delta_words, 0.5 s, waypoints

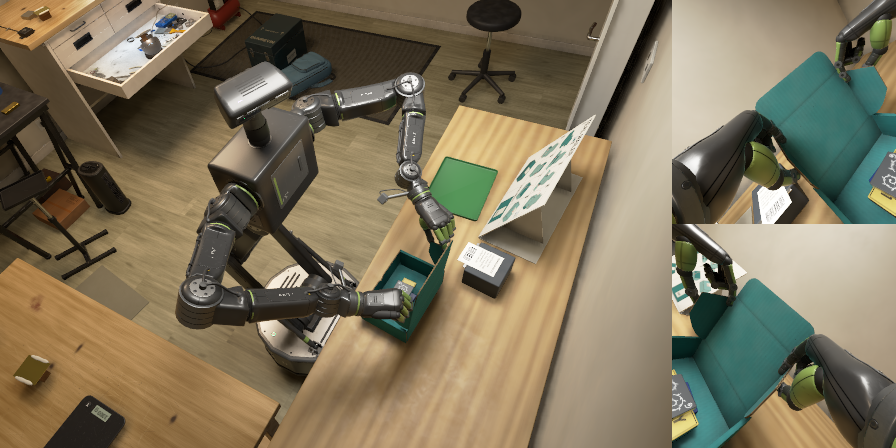R 61 1092 542, 51 86 3, 86 -51 1, 1, tips 10 34 122, 17 58 123, 6 44 67, -9 40 60, -21 40 54. L 173 1092 729, 22 86 -47, -40 51 76, 29, tips 15 -15 125, 15 -75 126, 6 -43 74, -10 -40 66, -21 -39 59. Base. Camera 2138, -8 79 60, 99 11 0

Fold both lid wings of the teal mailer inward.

R right 3 away 7 cw 17 tipleft 1 open 15t505491503i498512502m500500502r499501501l500501501 L left 3 near 6 ccw 17 close 5t502495499i499501499m500500500r500500500l500500500
